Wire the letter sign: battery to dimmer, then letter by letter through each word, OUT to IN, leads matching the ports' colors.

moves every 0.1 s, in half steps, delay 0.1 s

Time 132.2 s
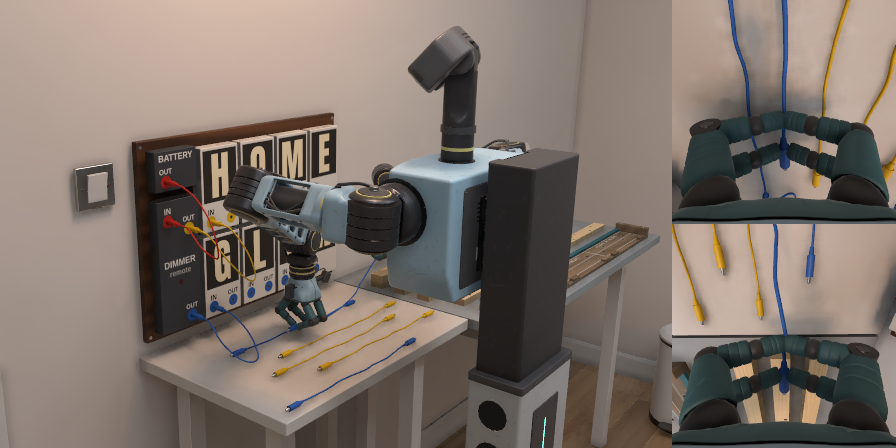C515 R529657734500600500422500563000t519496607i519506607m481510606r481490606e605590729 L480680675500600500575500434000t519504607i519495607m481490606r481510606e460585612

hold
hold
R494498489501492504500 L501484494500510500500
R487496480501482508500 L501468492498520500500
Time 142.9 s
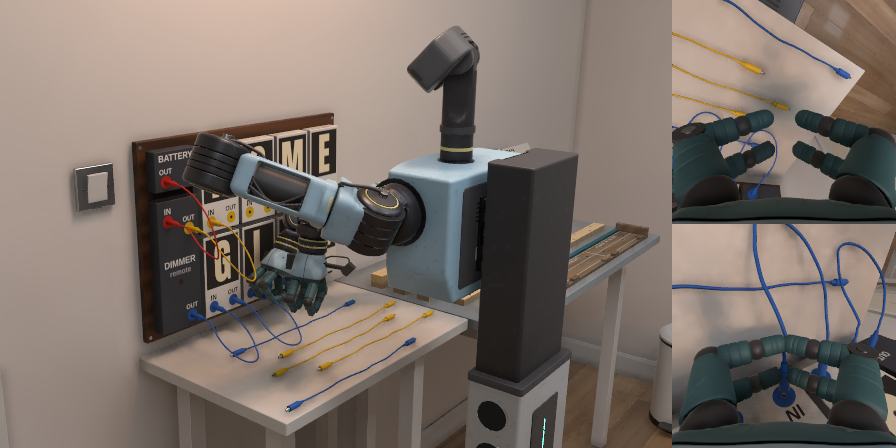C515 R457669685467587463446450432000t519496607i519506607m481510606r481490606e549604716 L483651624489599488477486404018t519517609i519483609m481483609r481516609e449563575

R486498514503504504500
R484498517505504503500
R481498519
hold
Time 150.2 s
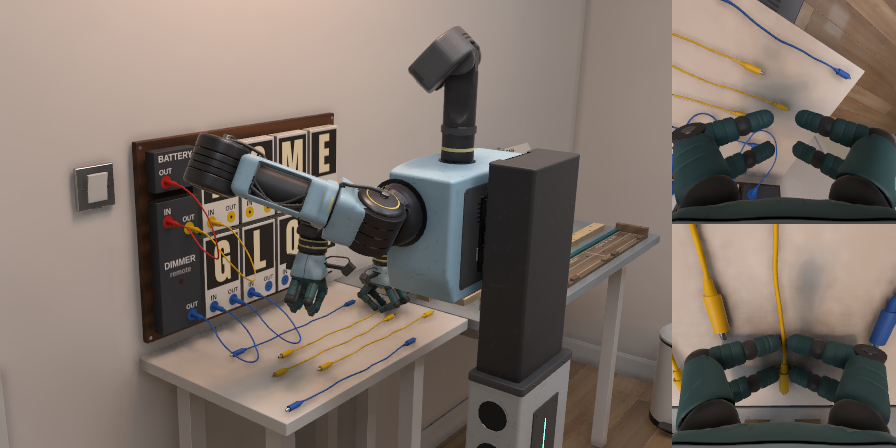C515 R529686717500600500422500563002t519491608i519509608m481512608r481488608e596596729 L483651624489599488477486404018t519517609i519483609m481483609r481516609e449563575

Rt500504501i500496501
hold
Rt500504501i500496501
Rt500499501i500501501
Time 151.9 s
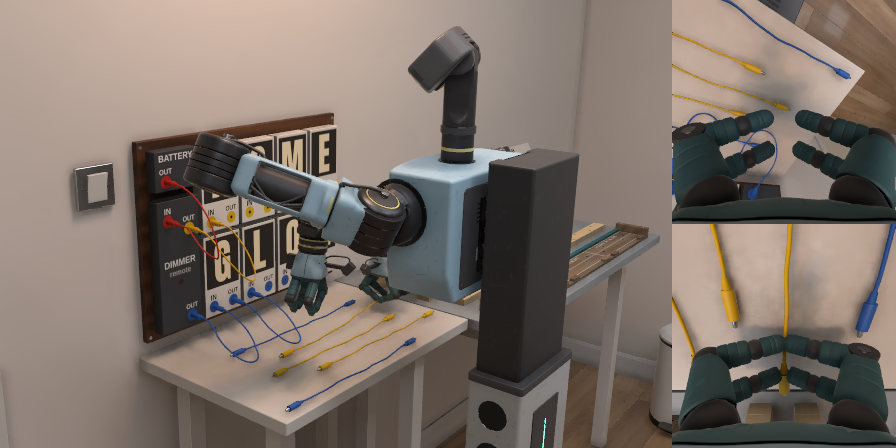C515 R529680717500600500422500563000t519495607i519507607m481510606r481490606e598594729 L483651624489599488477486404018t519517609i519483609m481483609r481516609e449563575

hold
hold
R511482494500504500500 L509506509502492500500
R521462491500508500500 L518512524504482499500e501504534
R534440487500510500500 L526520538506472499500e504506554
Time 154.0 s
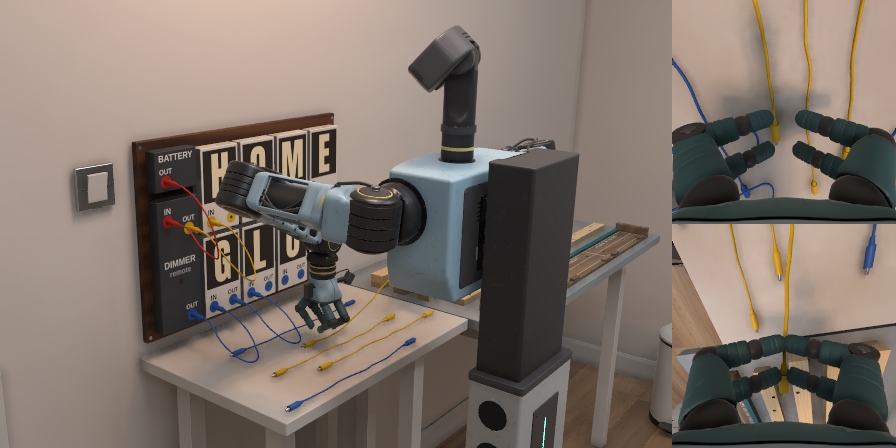C515 R546658716500600500432500574000t519495607i519507607m481510606r481490606e621588722 L491677664500600499567499426018t519517609i519483609m481483609r481516609e457583608

L498500498
hold
hold
hold
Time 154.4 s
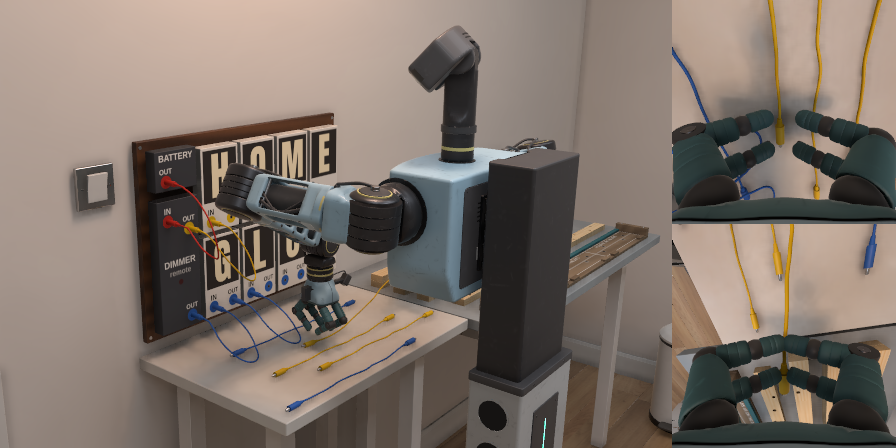C515 R546658717500600500432500574000t519495607i519507607m481510606r481490606e621588722 L490678664500600500568500427018t519517609i519483609m481483609r481516609e457583608

hold
L499498496
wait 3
L498508502500498500500
L497518509500496500500
L497526509
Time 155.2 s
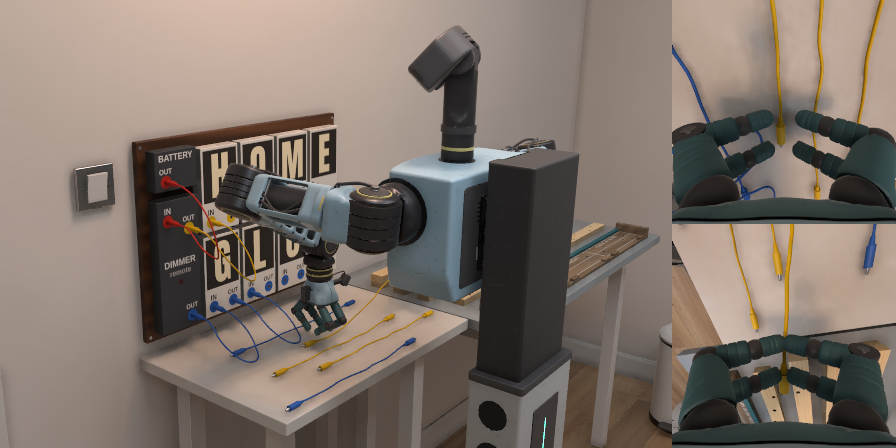C515 R547658716500600500432500574000t519495607i519507607m481510606r481490606e621588722 L490679665500600500569500427018t519517609i519483609m481483609r481516609e457584608

L499528504
L500530498
L499530496
L500528498
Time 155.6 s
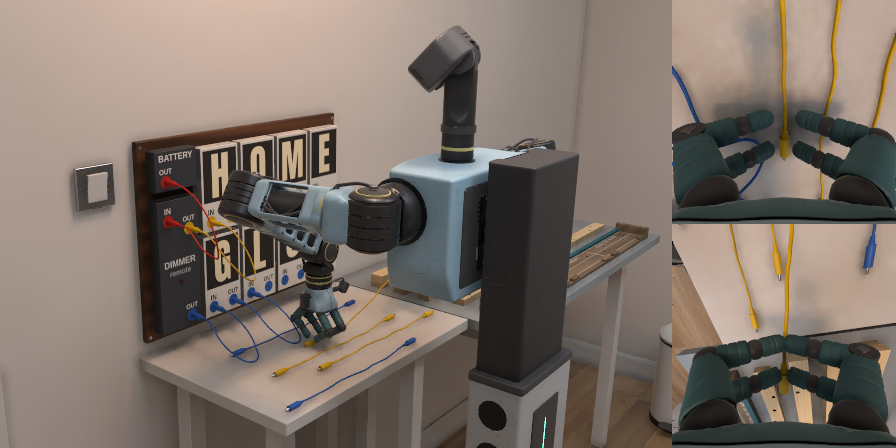C515 R547658717500600500432500574000t519495607i519507607m481510606r481490606e621588722 L489684665500600500569500428018t519517609i519483609m481483609r481516609e458587609

L500522498
L502514498
Lt500496501i500504501m500504501r500496501
Li500504501m500504501r500496501
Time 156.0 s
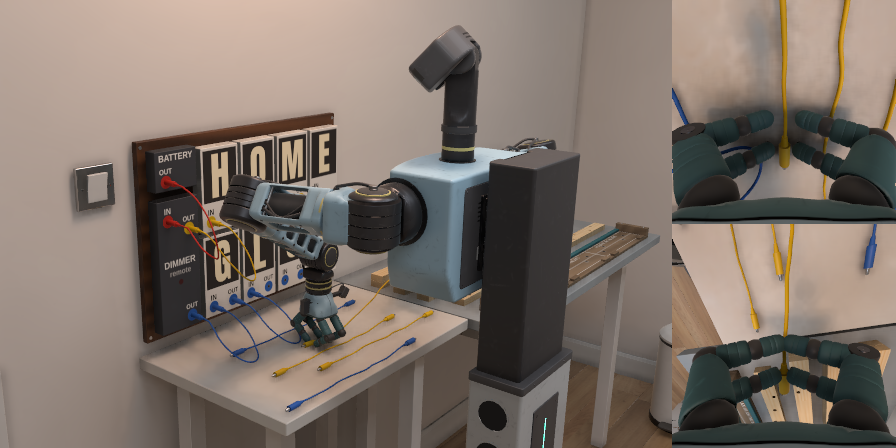C515 R547657716500600500432500574000t519495607i519507607m481510606r481490606e621587722 L489686665500600500569500428016t519516608i519484608m481484608r481516608e458589610

Lt500496501i500504501m500504501r500496501
Lt500496501i500504501m500504501r500496501
Lt500496501i500504501m500499501r500501501
Lt500496501i500504501
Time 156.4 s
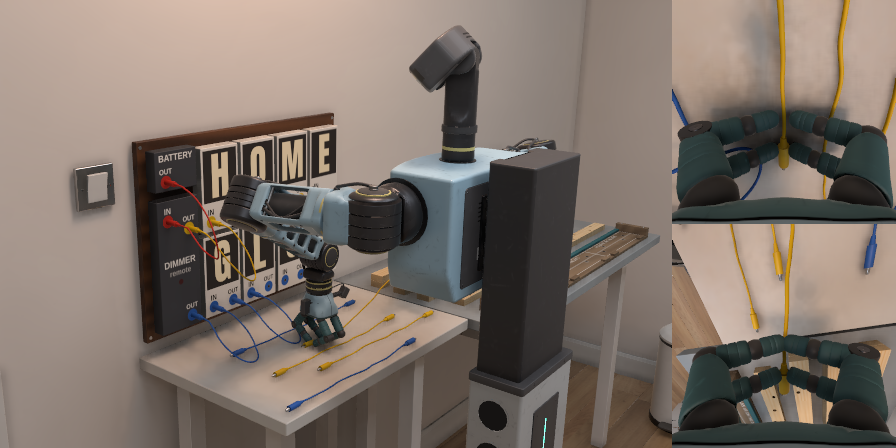C515 R547658716500600500432500574000t519495607i519507607m481510606r481490606e621588722 L489686666500600500569500428005t519511608i519489608m481488608r481512608e458589610

Lt500496501i500504501
Lt500496501i500504501
Lt500496501i500504501
Lt500496501
Lt500499499i500503498m500503499r500497499
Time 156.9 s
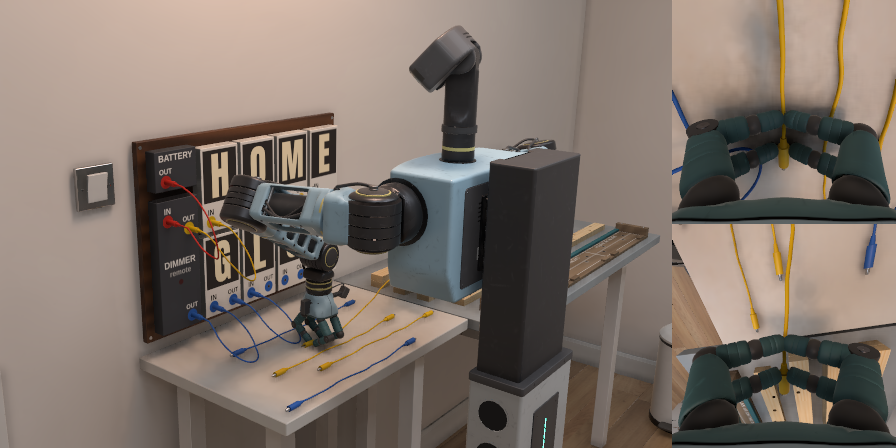C515 R547658716500600500432500574000t519495607i519506607m481510606r481490606e621588722 L490686666500600501569501428000t519506608i519492608m481487608r481513608e458589610

Lt500493494i500512490m500513491r500487491
Lt500488488i500519481m500520482r500480482
Lt500486487i500521479m500521480r500479480
L499504496t500487489i500519481m500520482r500481482
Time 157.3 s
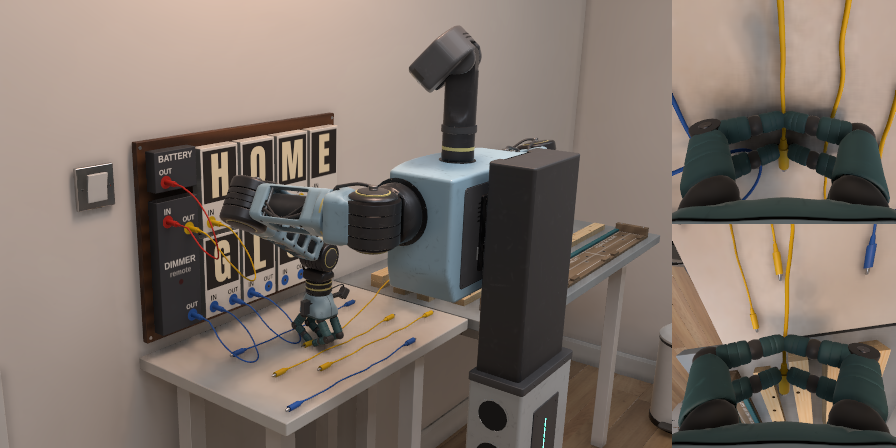C515 R547658717500600500432500574000t519495607i519506607m481510606r481490606e621588722 L489686666500600500569500428000t519505606i519495606m481490606r481510606e458589610

L499494496t500488490m500519483r500481483
L499484496
L499468496i500518482e495478495
L502458498t500490492i500516485m500517486r500484486e493472495
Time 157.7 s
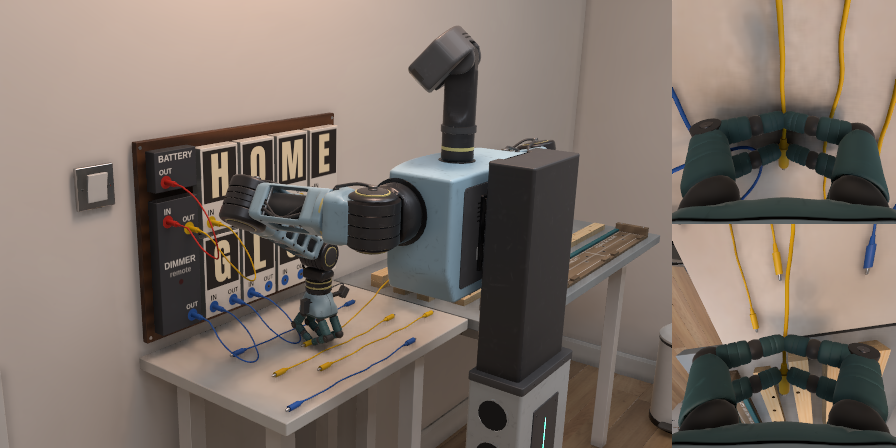C515 R546658717500600500432500574000t519495607i519506607m481510606r481490606e621588722 L489684665500600500569500428000t519504606i519495606m481490606r481509606e458588609

L502466498t500491494i500514488m500515489r500486489e497478494
L502482498t500493495i500512490m500513491r500488491e500488500
Lt500494496i500510493m500510493r500490493
Lt500495498i500508495m500508495r500492496
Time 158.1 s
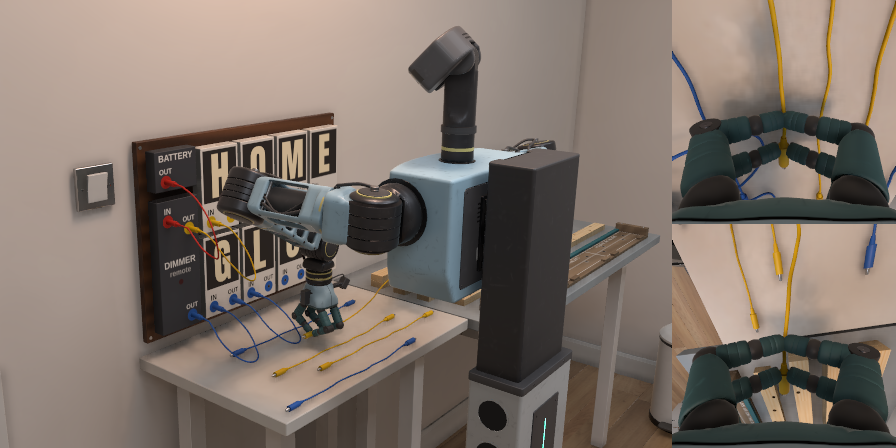C515 R547657717500600500432500574000t519495607i519507607m481510606r481490606e621588722 L489680665500600500569500428000t519505607i519494607m481490607r481510607e457584609

Lt500497499i500505497m500505497r500495497
Lt500499500i500503499m500502499r500498499
Lt500498499
L500502498m500504498r500497498
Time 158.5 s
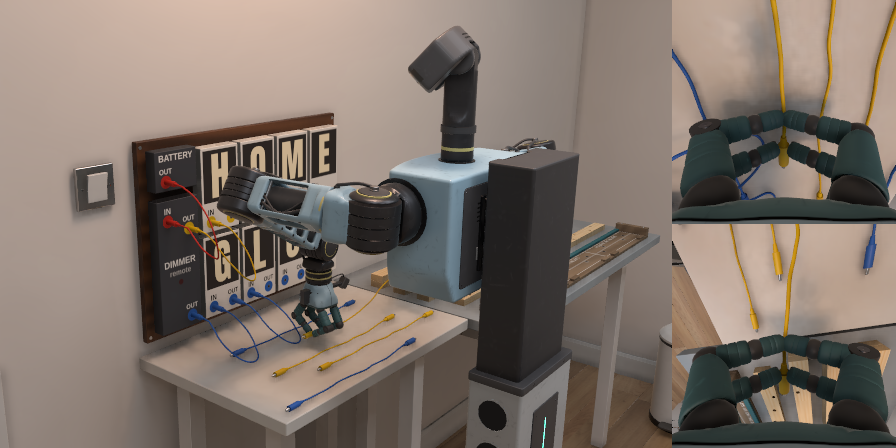C515 R546658717500600500432500574000t519495607i519507607m481510606r481490606e621588722 L489680665500600500569500428000t519506609i519493609m481488609r481511608e457584609

L500512498t500497498i500505497m500505497r500496498
L500522498i500506496r500495497
L501528496t500496497m500506496
L501526496t500497498i500505496m500505497
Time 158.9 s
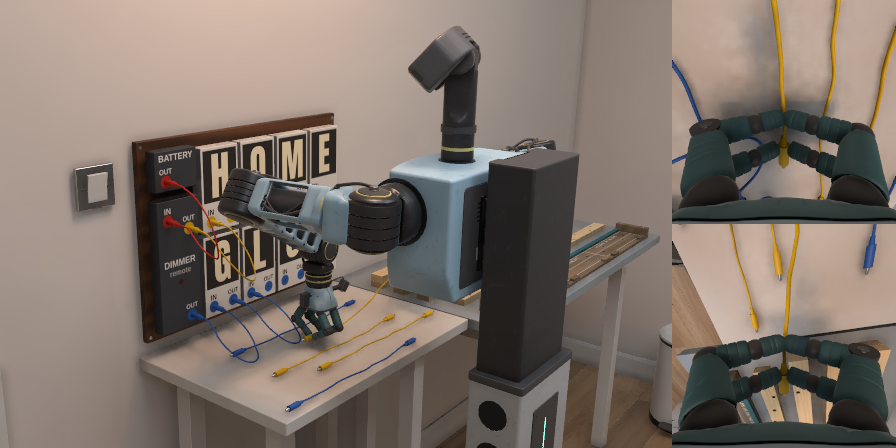C515 R547658717500600500432500574000t519495607i519507607m481510606r481490606e621588722 L489683665500600500569500428000t519506609i519494609m481489609r481511608e458586609

Lt500503499i500498498m500500498r500500498
Lt500512500i500489500m500493500r500507500
Lt500514501i500485501m500490501r500511501
Lt500514501i500486501m500489501r500511501
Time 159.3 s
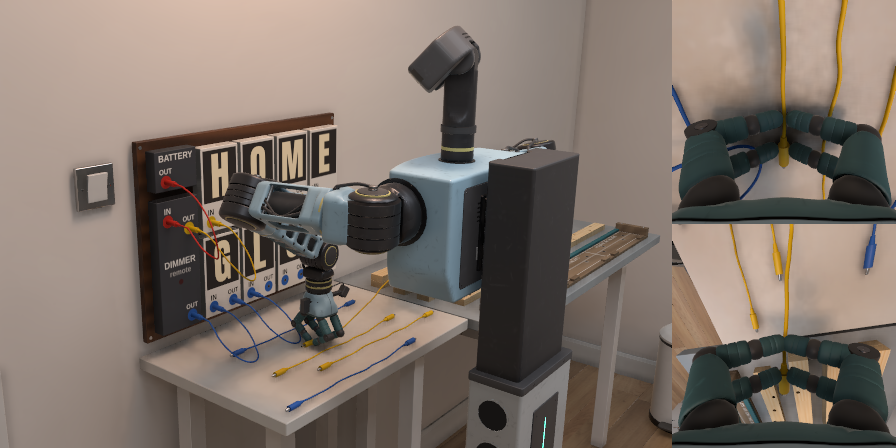C515 R547658717500600500432500574000t519495607i519507607m481510606r481490606e621588722 L489685665500600500569500428012t519515609i519486609m481484609r481516608e458588610

Lt500508500m500494500r500507501
Lt500503500i500496500m500497500
hold
L500496498
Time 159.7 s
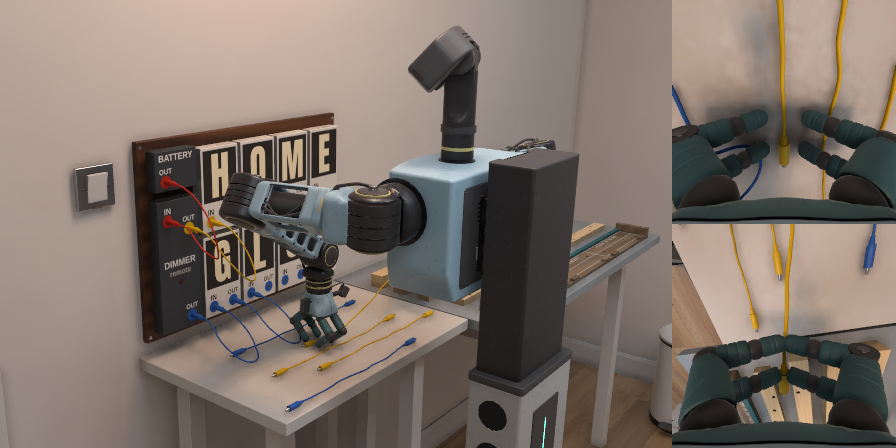C515 R546658717500600500432500574000t519495607i519506607m481510606r481490606e621588722 L489685665500600500569500428028t519522609i519478609m481478609r481522609e458588610

L500490498
L500480498t500495500i500505500m500505500r500495500
L500470498
L502464498t500498500i500503500m500502500r500497500
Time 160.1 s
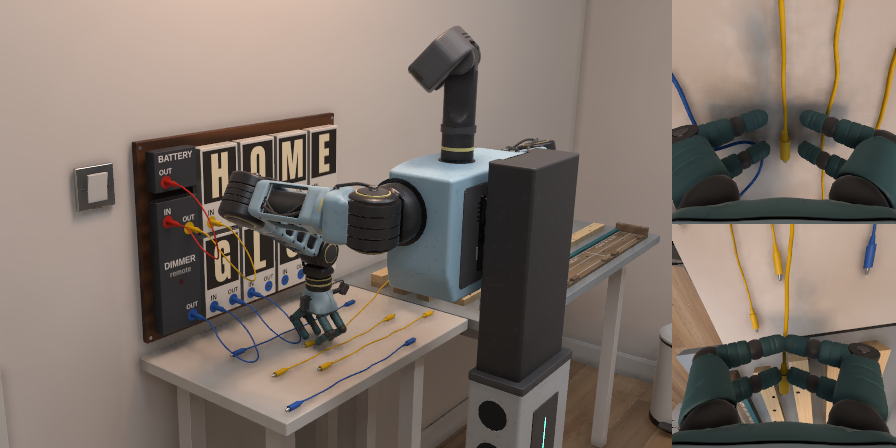C515 R546658717500600500432500574000t519495607i519506607m481510606r481490606e621588722 L489682665500600500569500428022t519519609i519481609m481481609r481520609e457586609

L502466498t500497498i500505497m500505497r500495497
L500472498t500499500i500501500m500501500r500499500
L500482498
hold
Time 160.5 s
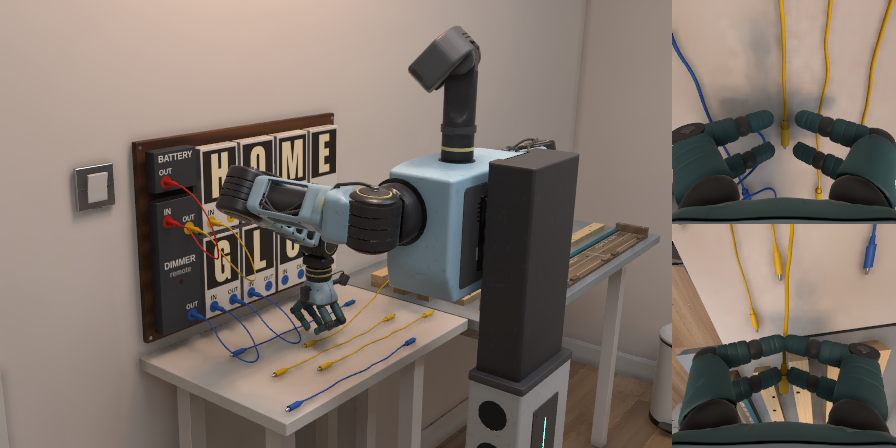C515 R547658717500600500432500574000t519495607i519506607m481510606r481490606e621588722 L489677665500600500569500428018t519517609i519483609m481483608r481517608e457584608

Lr500500501
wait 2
L502520498500498500500
L504540497500496500500
L504546497e508524511
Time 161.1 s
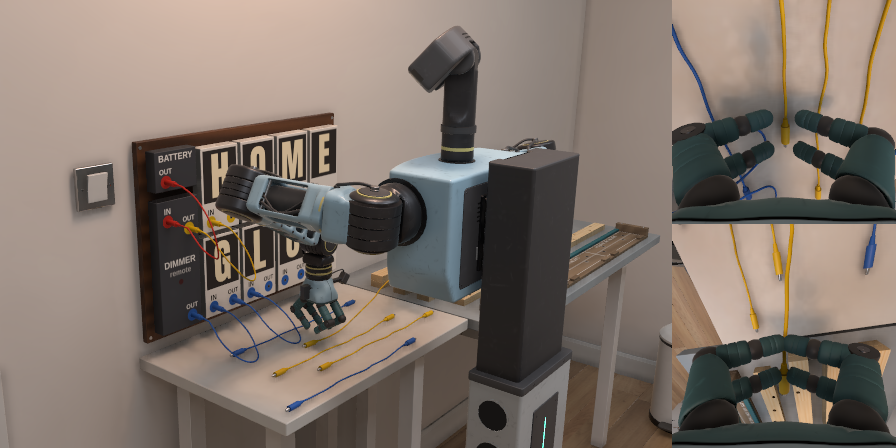C515 R547658716500600500432500574000t519495607i519506607m481510606r481490606e621588722 L489679665500600500570500428018t519517609i519483609m481483609r481517609e457585609

L501540496e508520511
L501530496
L500524498
L500514498
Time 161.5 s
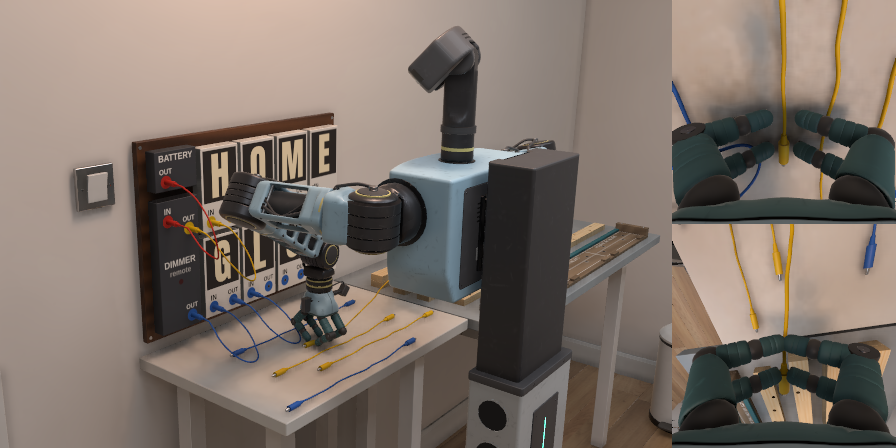C515 R547658717500600500432500574000t519495607i519506607m481510606r481490606e621588722 L490686665500600500571500429018t519517609i519483609m481483609r481517609e458588610

Lt500495500i500505500m500505500r500495500
Lt500496501i500504501m500504501r500496501
Lt500496501i500504501m500504501r500496501
Lt500496501i500504501m500504501r500496501
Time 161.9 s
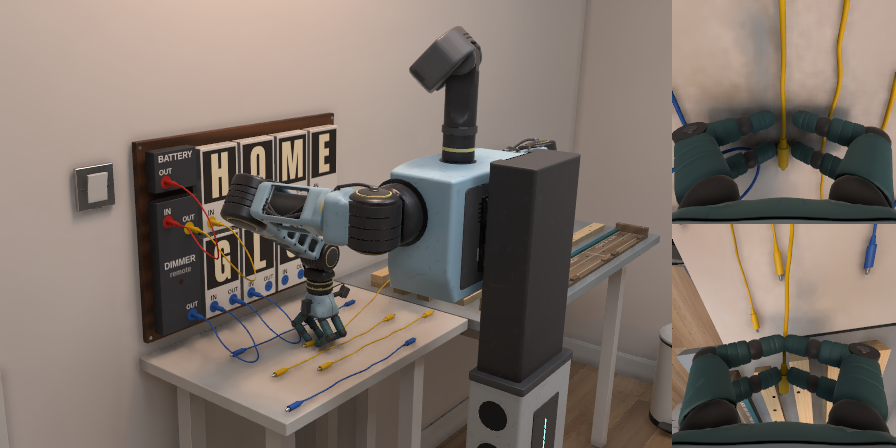C515 R547658716500600500432500574000t519495607i519506607m481510606r481490606e621588722 L490686665500600500570500429010t519512608i519487608m481486608r481513608e458588610

Lt500496501i500504501m500501501r500501501
Lt500496501i500504501m500499501
Lt500496501i500504501m500498501
Lt500496501i500504501
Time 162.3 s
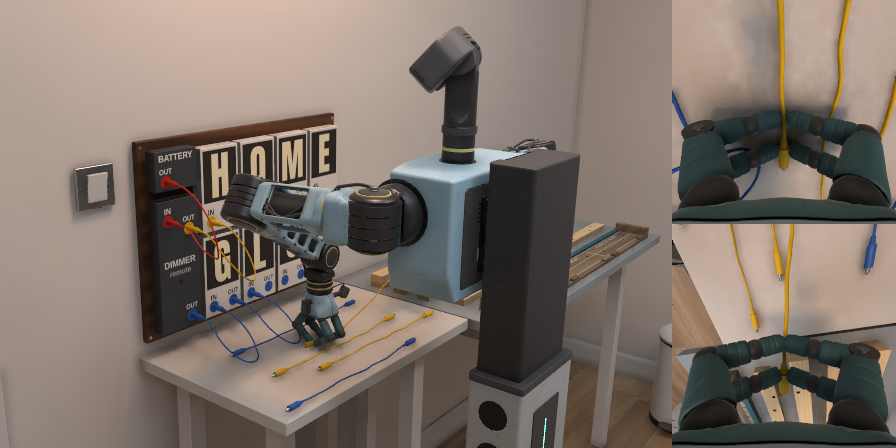C515 R547658716500600500432500574000t519495607i519506607m481510606r481490606e621588722 L490686666500600500570500429001t519508608i519491608m481488608r481512607e458588610

hold
Lt500496501i500504501
Lt500498499i500504498m500504499r500496499
Lt500493494i500513490m500513491r500487491
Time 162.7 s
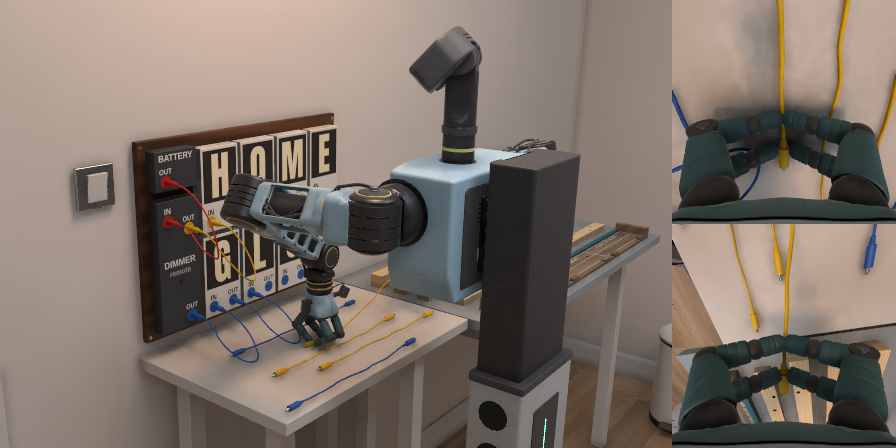C515 R547658716500600500432500574000t519495607i519506607m481510606r481490606e621588722 L490686666500600501570500429000t519505608i519492608m481487608r481513608e458588610

Lt500488488i500520481m500521482r500480482
Lt500487487i500521479m500521480r500480480
L499506496t500487489i500519481m500519482r500481482
L499496496m500519483r500481483
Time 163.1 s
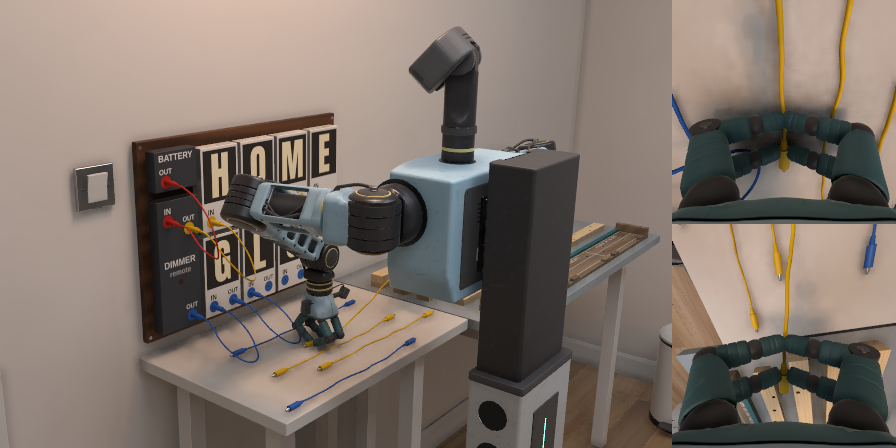C515 R547658717500600500432500574000t519495607i519506607m481510606r481490606e621588722 L490686666500600500571500429000t519504606i519495606m481490606r481510606e458589610

L499484496
L499468496
L500458498m500519482
L502466498
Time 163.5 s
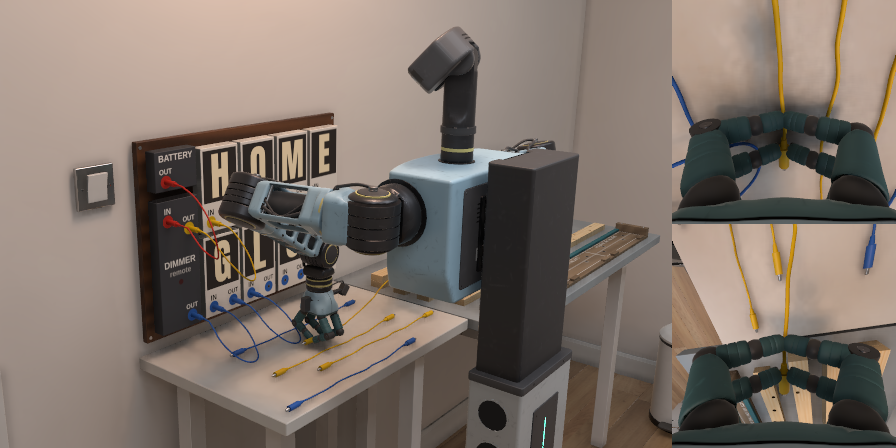C515 R546658717500600500432500574000t519495607i519506607m481510606r481490606e621588722 L490682665500600500570500429000t519504606i519495607m481490606r481510606e457586609

hold
hold
hold
hold
R489498496501492504500 L499484496500508500500
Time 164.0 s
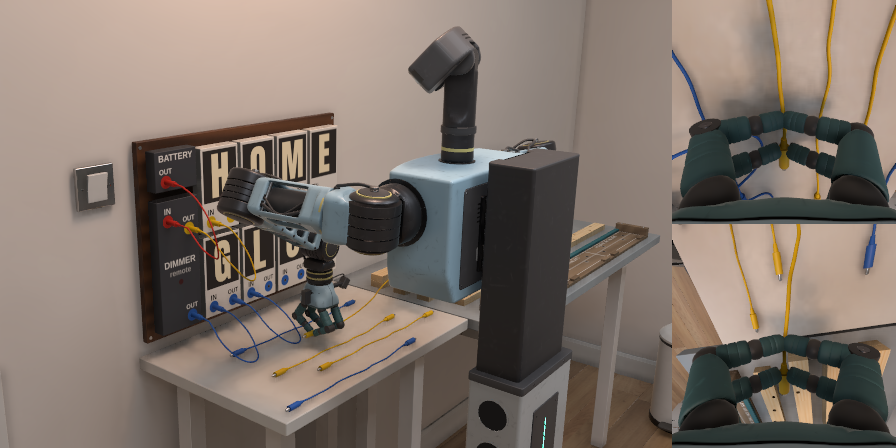C515 R546658717500600500432500574000t519495607i519506607m481510606r481490606e621588722 L490680665500600500570500429000t519504606i519495607m481490606r481510606e457585609

R478496491501482506500 L499470494500516500500
R466496487500472510500 L500452490500524500500
R455496485500464512500 L500442488500530500500e494464487
R451494483500460514500 L500434488500536500500e493456483
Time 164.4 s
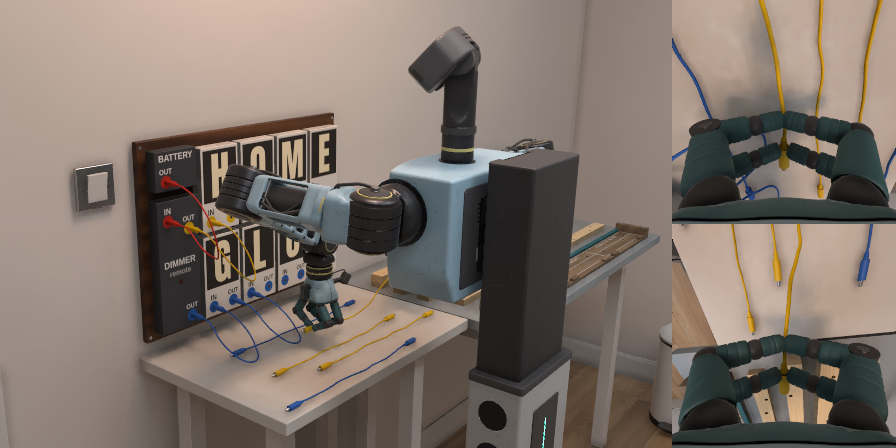C515 R542657715496600500425497566000t519495607i519506607m481510606r481490606e619588724 L490675665500600500563500422000t519504606i519495607m481490606r481510606e456581606

R447494484500458516500 L500430488500538500500
R449490484501456518500 L500428488500538500500
R451486481501456518500 L500428486498538500500
R456476476501456518500 L500430488498538500500
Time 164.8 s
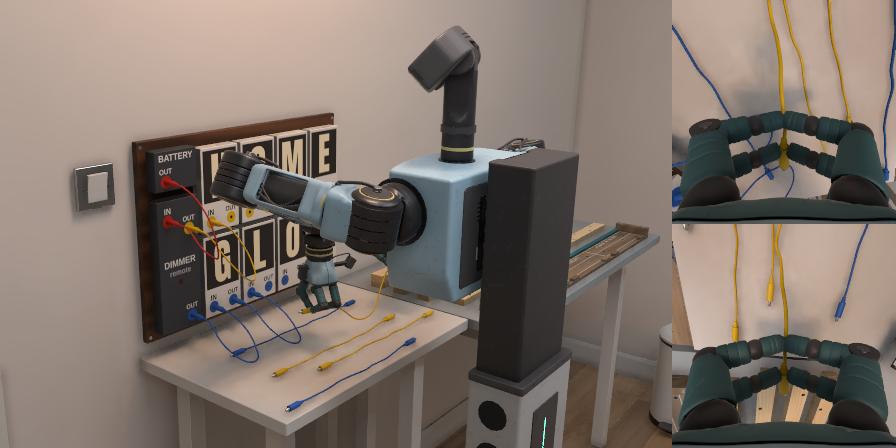C515 R533656713487599498411490544000t519495607i519506607m481510606r481490606e614588726 L490663663500600500544501410000t519504606i519495607m481490606r481510606e455574602

R461468472500456516500 L498432486498540502500
R466456465500456516500 L498434486500540502500
R470446462500456516500e490484504 L496436486500540500500e496470476
R473440460500456516500 L496436486500538500500
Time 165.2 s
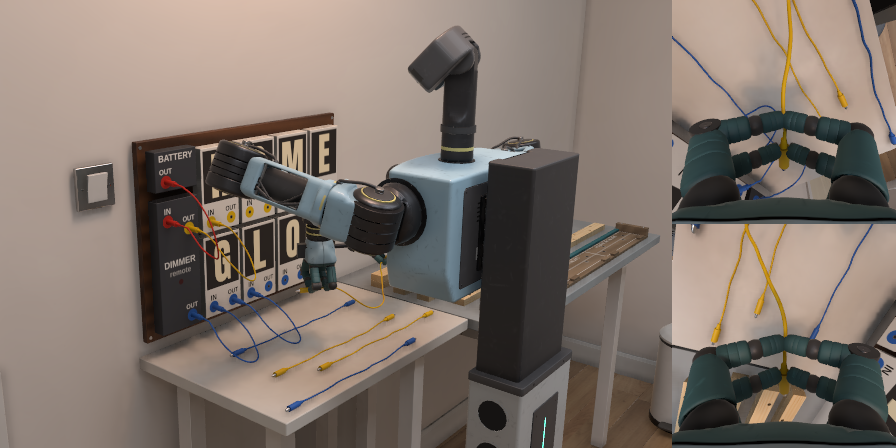C515 R526650708479598493404481520000t519495607i519506607m481510606r481490606e612587726 L489651661499600500522501402000t519504606i519495607m481490606r481510606e454568598

R475438459500454516500 L496436486498538500500
R475438459500454516500 L496436486498538500500
R475438459500454516500 L496436486498538500500
R475438459500456516500 L494438487500540500500
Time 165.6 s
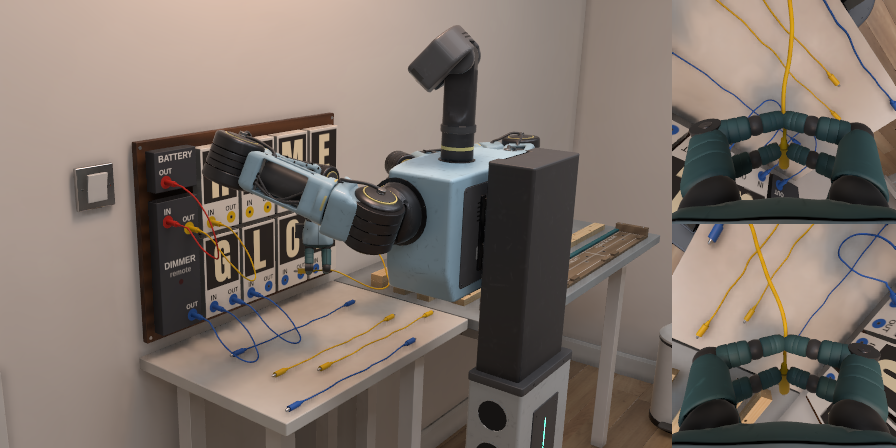C515 R522640701472595487404471493000t519495607i519506607m481510606r481490606e611584727 L488640659499600500499500400000t519504606i519495607m481490606r481510606e453564594

R475438459499456516500 L494438487500540502500
R475438459499456516500 L494438485500540502500e501480478
R474438462499456516500 L494436487500538500500e503478477
R474440464500456516500 L492436487498538500500
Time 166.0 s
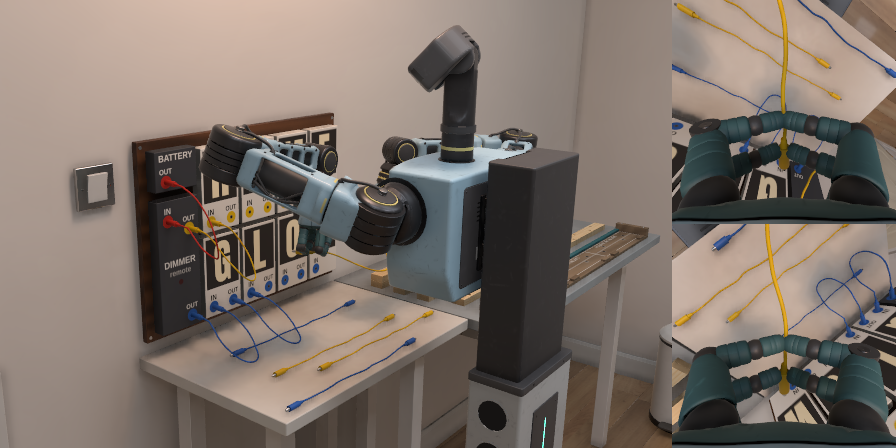C515 R517629695468592479413462469000t519495607i519506607m481510606r481490606e608582728 L487629657498600501475500403000t519504606i519495607m481490606r481510606e453561589

R471442468500456516500 L489440492500538500500
R462450480500460514500e461482508 L478448501500536502500
R453458495500464514500 L462460516500532500500
R438472518500470512500 L441474537498526500500
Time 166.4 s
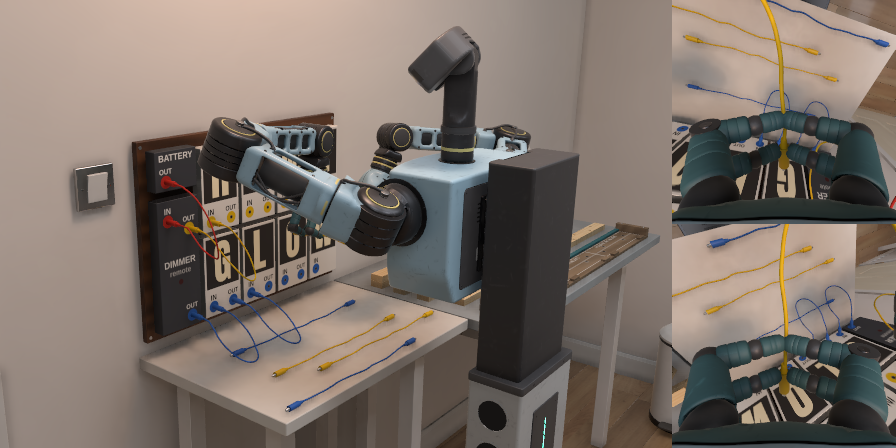C515 R511619690466589471427455448000t519495607i519506607m481510606r481490606e601580729 L485619657498600501454500411000t519504606i519495607m481490606r481510606e453559587

R425484538500474510500 L421486555498522500500
R415494554499478508500 L409496567500518502500e506516538
R413498562501482508500 L404502572502516502500e509518543
R416500560501486506500 L409504567502514502500e514516548
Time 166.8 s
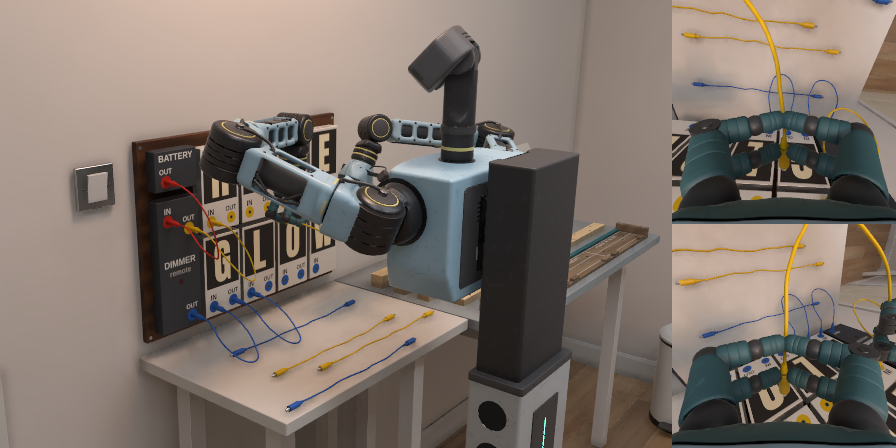C515 R498617697467587465439451437000t519495607i519506607m481510606r481490606e589580731 L471616666499600500442500418000t519504606i519495607m481490606r481510606e454561593

R429500552501488506500 L420504557502512502500
R452498532 L447502537
L474500518
R494500503502500502500
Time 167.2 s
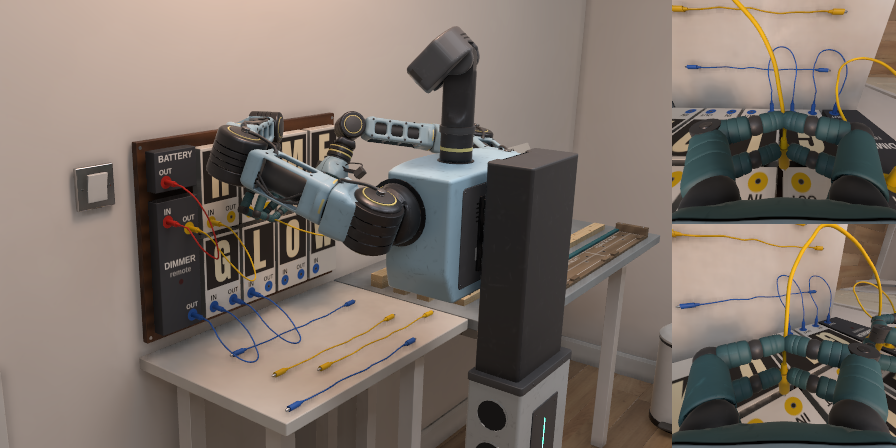C515 R487617705467586462445450433000t519495607i519506607m481510606r481490606e581580730 L458617676499600501437500422000t519504606i519495607m481490606r481510606e455564598

hold
L502500498500500502500
hold
L500500498
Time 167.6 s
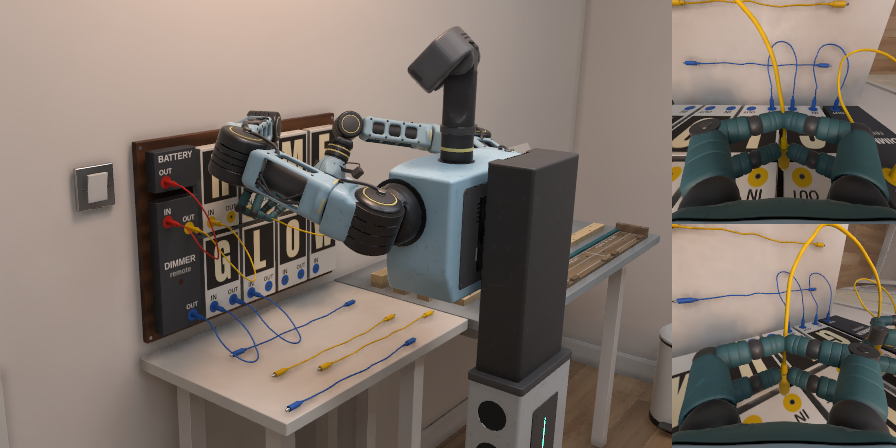C515 R486617705466586463445450433000t519495607i519506607m481510606r481490606e581580730 L458617676498600501437500422000t519504606i519495607m481490606r481510606e456564599

R502498498
L501498496
hold
hold
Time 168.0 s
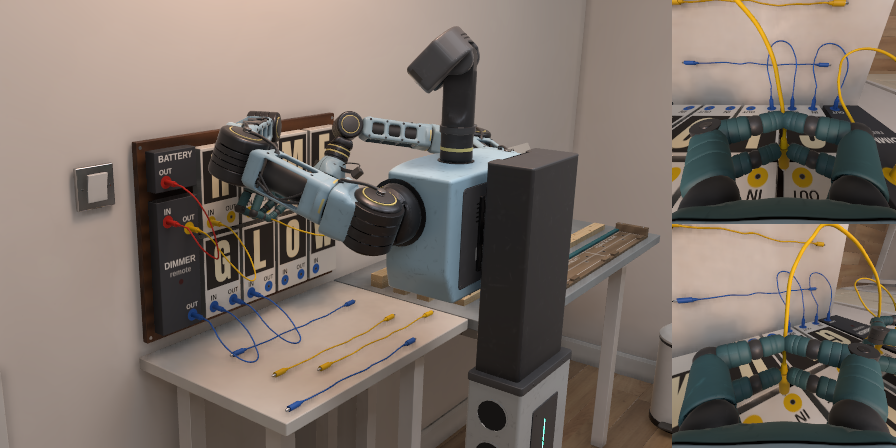C515 R486617705466586463445450433000t519495607i519506607m481510606r481490606e581580730 L458617676498600501437500422000t519504606i519495607m481490606r481510606e456564599

hold
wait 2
L491504491
L481506485
L471510480
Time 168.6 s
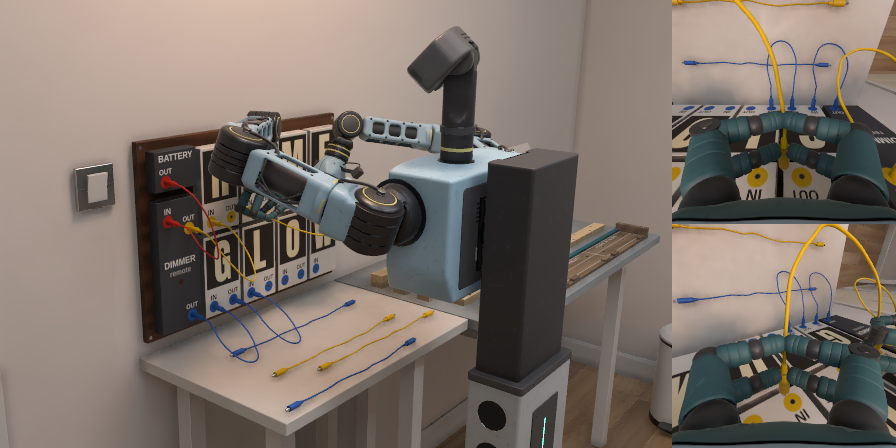C515 R487617705466586463445450433000t519495607i519506607m481510606r481490606e581580730 L457617676498600501437500422000t519504606i519494607m481490606r481510606e455564598

L469508483502502502500
L472506490
L478504499
L483502505500500500500
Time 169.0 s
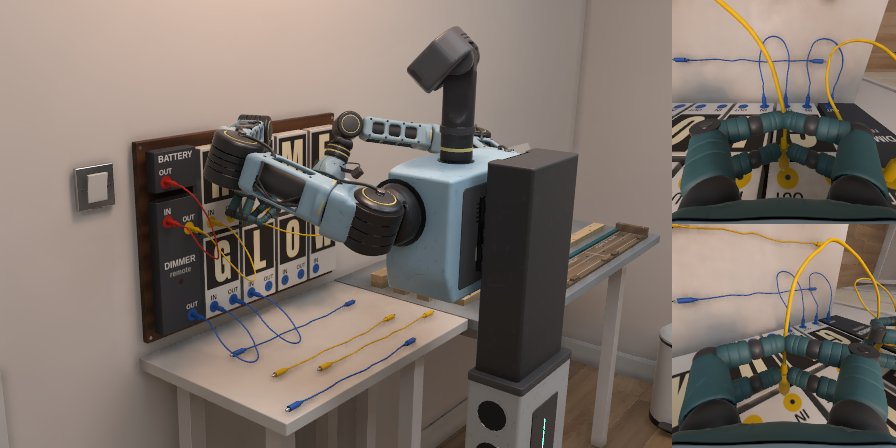C515 R486617705466586463445450433000t519495607i519506607m481510606r481490606e581580730 L452619673498600502436500423000t519504606i519494607m481490606r481510606e454565596

L485500508
L485498510500500502500
L485498510
L487500510503500504500
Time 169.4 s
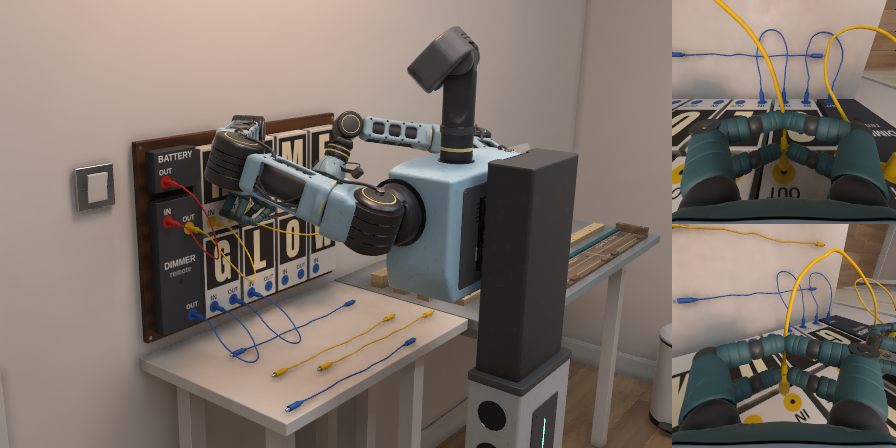C515 R486617705466586463445450433000t519495607i519506607m481510606r481490606e581580730 L449619675497600502436500423000t519504606i519494607m481490606r481510606e454566598

L485500508505500503500
L481500511505500503500r500480482
L478500514503500504500
L480500513
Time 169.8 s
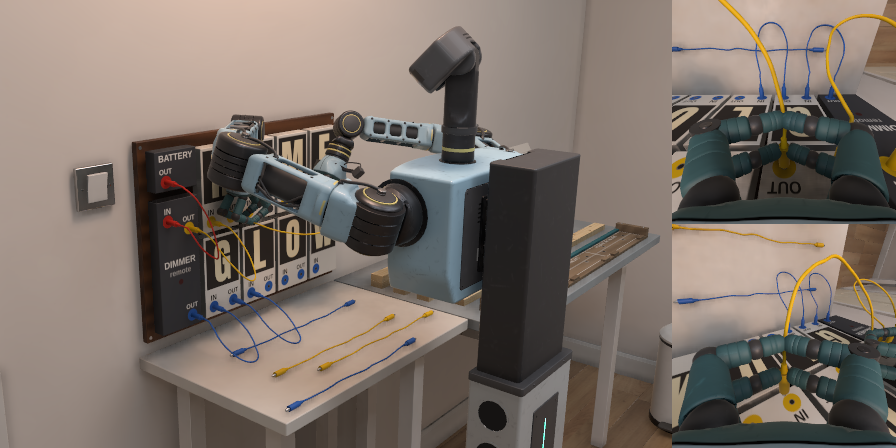C515 R487616705466586463445450433000t519495607i519506607m481510606r481490606e581580730 L448619676496600504436500423000t519504606i519494607m481490606r481510607e455567599

L485502510
Li500519480
hold
hold
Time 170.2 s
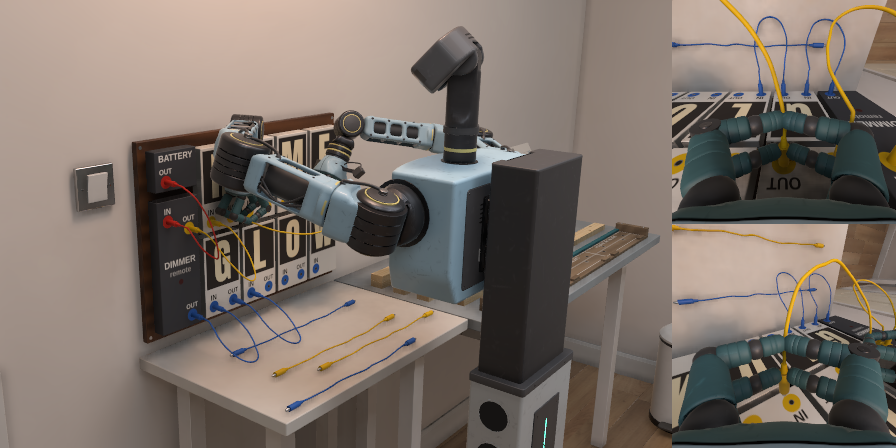C515 R487616704466586463445450433000t519495607i519506607m481510606r481490606e580581730 L447619677494600504436499423000t519504606i519494607m481490607r481510607e455567599

L496500501
L503500495i500519481r500481481e498490490
L503500493t500493494i500513488m500514488r500486488
Lt500505500i500500497m500503497r500497497
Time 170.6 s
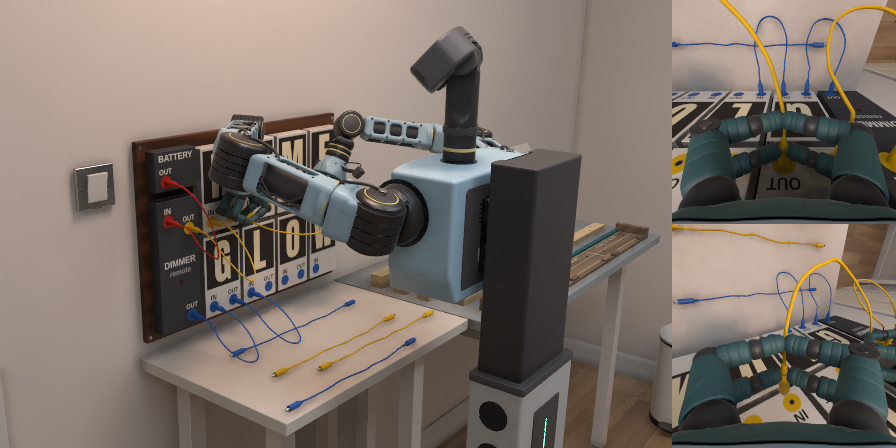C515 R486617705466586463445450433000t519495607i519506607m481510606r481490606e580580730 L447619677494600504436499423000t519504606i519494607m481490607r481510607e454566598

Lt500513503i500489502m500493502r500507502
Lt500514502i500487502m500492502r500509502
Lt500513503i500487503m500492503r500509503
Lt500505501i500493502m500494502r500505502
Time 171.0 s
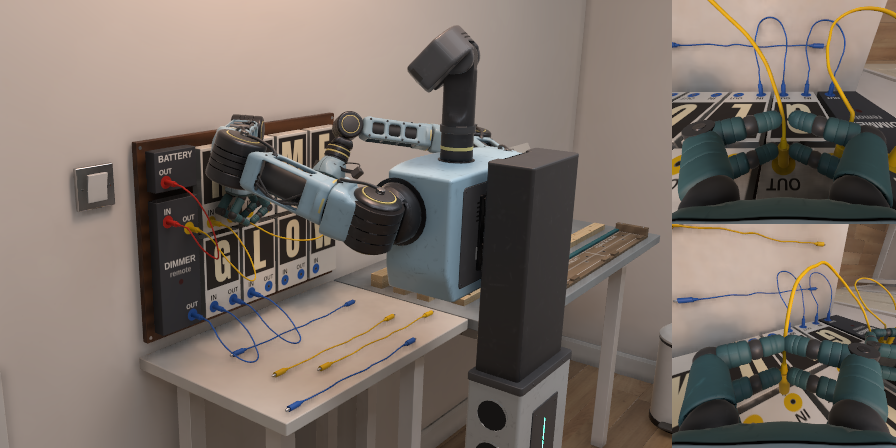C515 R486617705466586463445450433000t519495607i519506607m481510606r481490606e581580730 L447619677495600504436499423014t519516609i519486608m481484608r481516608e454565598

Li500498501m500498501r500501501
L504496497t500504500i500494500m500494500r500505500
L504490497
L504480497
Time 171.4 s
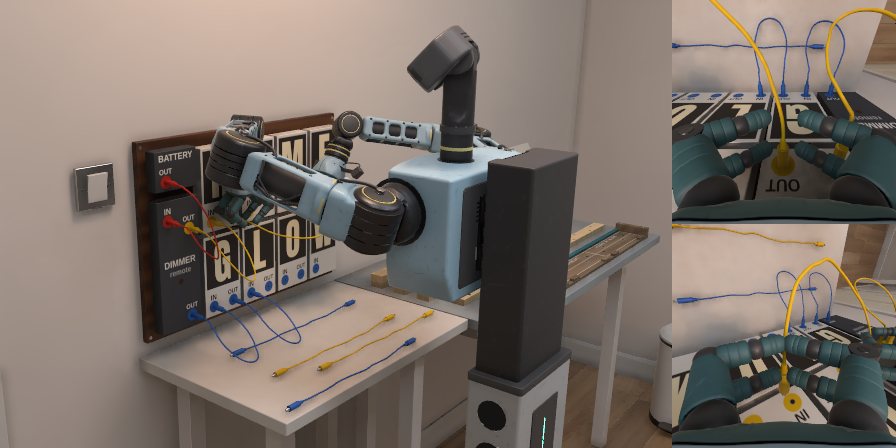C515 R487617705466586463445450433000t519495607i519506607m481510606r481490606e581580730 L447619677495600504436499423025t519521609i519480609m481479609r481520610e455565598

L507464493
L516452485502498500500
L541450465502494500500
L568458443500488500500
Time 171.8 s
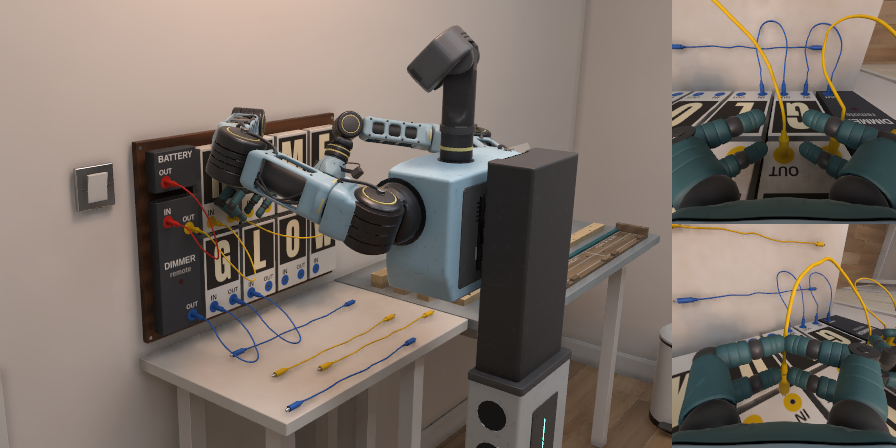C515 R486617705466586463445450433000t519495607i519506607m481510606r481490606e581580730 L449613675495600504437500422032t519524609i519476609m481476609r481524610e454562595

L588464430500484500500e493468444
L595468422500480498500e495468444
L595472420499478496500e498472446
R499500496 L592478417497476496500t500495500i500505500m500505500r500495500e498478448
